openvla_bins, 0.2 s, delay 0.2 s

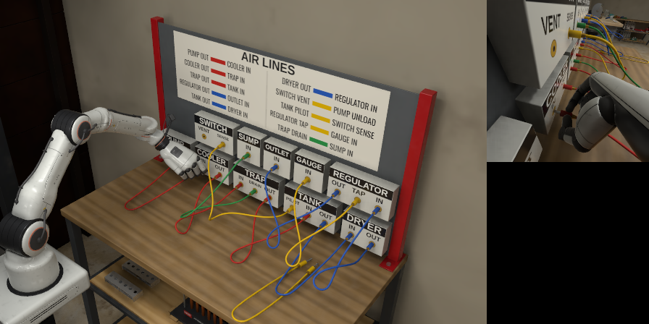R -186 44 2179, 32 55 77, 74 36 -57, 0, tips 24 51 154, 26 79 156, 9 64 89, -15 61 79, -31 59 72. Base. Camera 1251, 0 -85 -53

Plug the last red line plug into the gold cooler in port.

131 125 131 128 128 128 0 128 128 128 128 128 128 128 128 128 128 128 128 128 128 128 128 128 128
